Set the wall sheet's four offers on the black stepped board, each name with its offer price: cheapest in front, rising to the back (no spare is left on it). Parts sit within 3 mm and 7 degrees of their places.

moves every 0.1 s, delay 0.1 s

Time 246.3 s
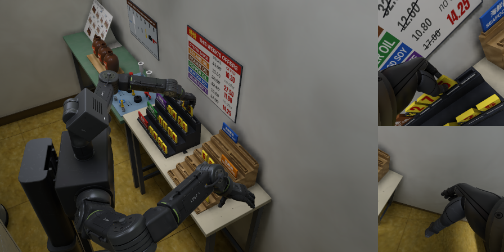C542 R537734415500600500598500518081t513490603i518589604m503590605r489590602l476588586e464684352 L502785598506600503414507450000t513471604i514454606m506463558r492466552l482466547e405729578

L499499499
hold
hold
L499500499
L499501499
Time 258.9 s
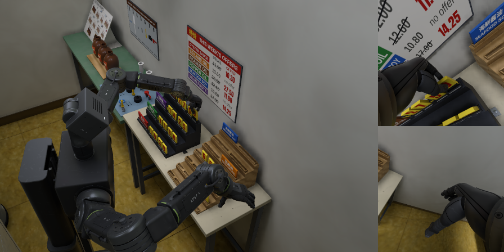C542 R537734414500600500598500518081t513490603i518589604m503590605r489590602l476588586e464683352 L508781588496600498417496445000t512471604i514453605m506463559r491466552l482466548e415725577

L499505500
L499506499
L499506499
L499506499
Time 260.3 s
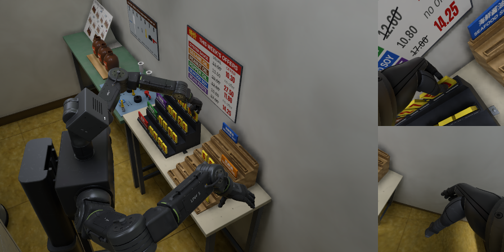C542 R537734414500600500598500518081t513490603i518589604m503590605r489590602l476588586e464683352 L508785588494600497417494444001t512471605i513453606m506463559r491466552l482466548e416725577

Lt500503500i500497500
Lt500503500i500497500
Lt500504500i499494500m500500501r500500501l500500501
Lm500500502r500500502
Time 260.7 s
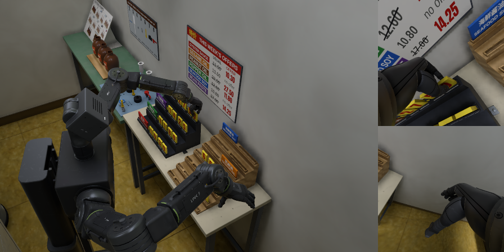C542 R537734414500600500598500518081t513490603i518589604m503590605r489590602l476588586e464683352 L508785588494600497417494444005t512474605i513450605m506463559r491466552l482466548e416725577

Ll501501502
L499498499i500498500m500500502r500500502
L499492499
L499484499t500502500i500498500
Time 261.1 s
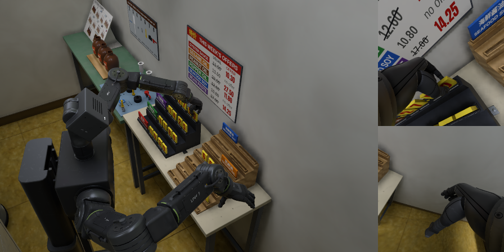C542 R537734414500600500598500518081t513490603i518589604m503590605r489590602l476588586e464683352 L508784588494600497417494444009t512477605i513445605m506463561r491466555l482467550e416725577

L498471499t501507500i500492500
L496459499t501513500i500487500
L490452500t500517500i500483500
L481450501t500515500i500486500
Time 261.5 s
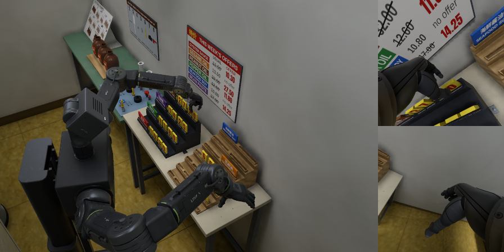C542 R537734415500600500598500518081t513490603i518589604m503590605r489590602l476588586e464683352 L507775588495600497417494444022t513485605i513436606m506463562r491466555l482467550e415724577

L466453503
L453458503
L440465505
L434473505
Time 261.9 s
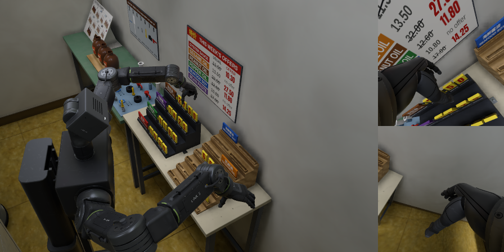C542 R537734414500600500598500518081t513490603i518589604m503590605r489590602l476588586e464683352 L497761589495600497417494444040t513497605i513425605m506463562r491466555l482467550e406725578

L441481504
Re501500501 L452488503e463513494
L461492503e469504494
Re501497501 L465493503e471498493
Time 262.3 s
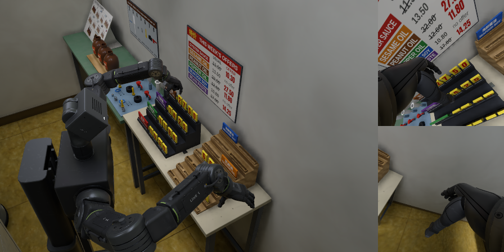C542 R537734415500600500598500518081t513490603i518589604m503590605r489590602l476588586e464683352 L480755591496600497417495444041t513497605i513425605m506463562r491466555l482467550e391732577

L462493503e467498492
L450493504e456497487
Re500502501 L438493505e445494479
Re500502500 L431493506e438487471
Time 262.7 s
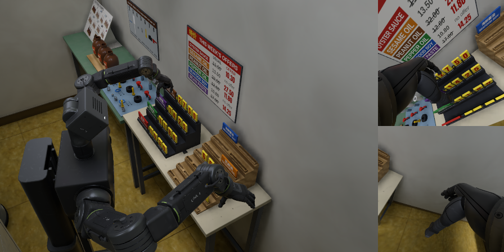C542 R537735415500600500598500518081t513490603i518589604m503590605r489590602l476588586e464683352 L467753592495600497417494444041t513497605i513425605m506463562r491466555l482467550e380732574

L431494505e439480466
L438495505e447475465
L449496503e457474467
L462497502e468480473
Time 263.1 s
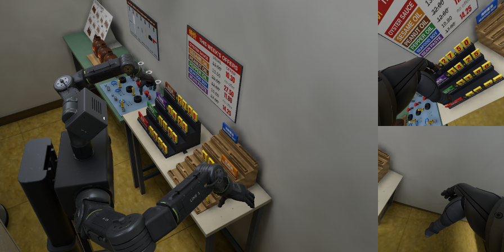C542 R537734415500600500598500518081t513490603i518589604m503590605r489590602l476588586e464683353 L446752594495600497417494444041t513497605i513425605m506463562r491466555l482467550e361727564

L473498502e479484480
L482499501e488488487
L488499501e492490491
hold
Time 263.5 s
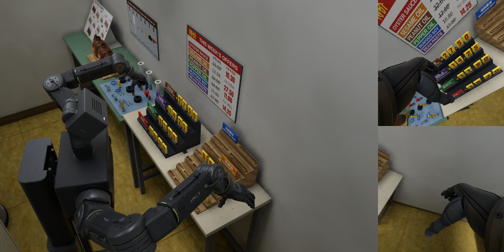C542 R537734414500600500598500518081t513490603i518589604m503590605r489590602l476588586e464683353 L438752595494600497417494444041t513497605i513425605m506463562r491466555l482467550e352722557

hold
hold
hold
hold
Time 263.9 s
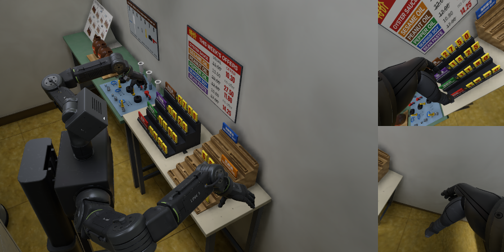C542 R537734414500600500598500518081t513490603i518589604m503590605r489590602l476588586e465683353 L437752595494600497417494444041t513497605i513425605m506463562r491466555l482467550e351720556

hold
hold
hold
hold
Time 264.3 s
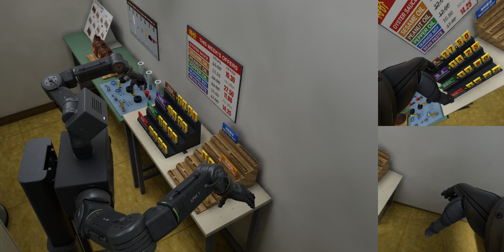C542 R537734415500600500598500518081t513490603i518589604m503590605r489590602l476588586e465683353 L436752595494600497417494444041t513497605i513425605m506463562r491466555l482467550e351720556

hold
hold
hold
hold
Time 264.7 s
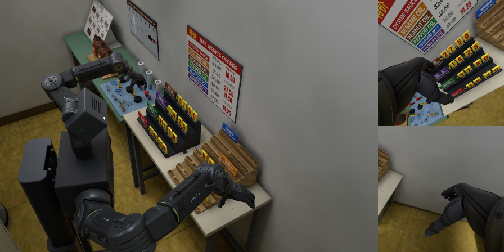C542 R537734415500600500598500518081t513490603i518589604m503590605r489590602l476588586e465683353 L436752595494600497417494444041t513497605i513425605m506463562r491466555l482467550e351720556

done
